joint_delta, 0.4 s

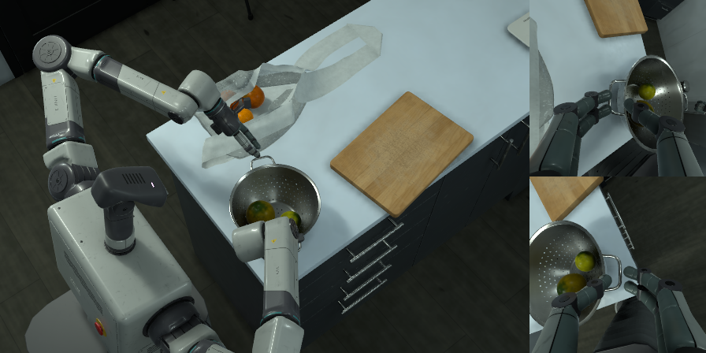R joints 8 134 29 138 -68 52 -1, 412 -169 160, 44 8 -89, -35 -90 -25, 16, tips 0 -17 146, 12 16 147, -12 16 147. L joints -41 113 68 136 105 -48 144, 522 117 160, 29 -58 -76, -31 -81 50, 16, tips 0 17 145, 12 -16 147, -12 -16 147. Torso joints 178. Camera -11 -750 1722, 28 43 -86, 80 -59 -4

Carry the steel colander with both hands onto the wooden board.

R438505525524385483606501t500500500i500500500m500500500 L469509464512414553535501t500499500i500500500m500500500
